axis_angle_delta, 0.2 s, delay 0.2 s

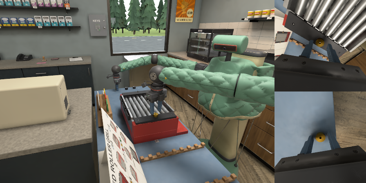R 840 -545 16, 0 0 -100, -1 -100 0, 46. L 738 234 185, 0 0 -100, -93 -36 0, 44. Base. Camera 1038 898 613, -26 -88 -40, -96 28 0

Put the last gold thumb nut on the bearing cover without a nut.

right position: 0.0 0.1 0.0; gripper: 0.8
left position: 0.0 0.0 0.0; rotation: -1.00 -0.05 0.00 0.1
base: 0.0 0.0 0.0
